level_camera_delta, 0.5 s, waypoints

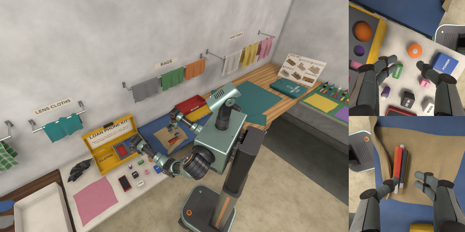R -46 1209 1056, -7 100 -6, -71 -1 70, 32, tips 0 -25 146, 12 24 146, -12 24 147. L -268 1206 826, 13 98 18, 83 0 -56, 40, tips 0 29 146, 12 -28 147, -12 -28 147. Base. Camera 2072, -2 69 73, 100 3 0

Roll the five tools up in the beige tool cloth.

R500499504500498501501t500500500i500500500m500500500 L500500500500500500499t500500500i500500500m500500500 B500500500
